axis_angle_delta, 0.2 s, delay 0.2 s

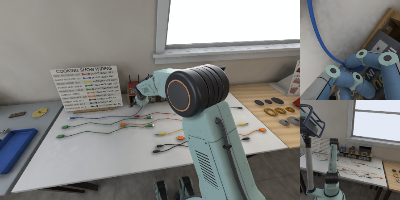R 585 186 27, 40 0 -92, 92 0 40, 17, tips 0 28 100, 10 -6 128, -8 -6 127. Base. Head -8 45. Camera 59 199 596, 70 -10 -71, -14 -99 0

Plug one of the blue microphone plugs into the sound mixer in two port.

position: -1.1 -0.1 -0.1; rotation: 0.68 -0.67 -0.29 0.2; gripper: 0.0; thumb: 0.0 -0.1 -0.1; index: -0.5 0.8 0.2; middle: 0.5 0.6 0.0
base: 0.0 0.0 0.0
head: 0.0 0.1
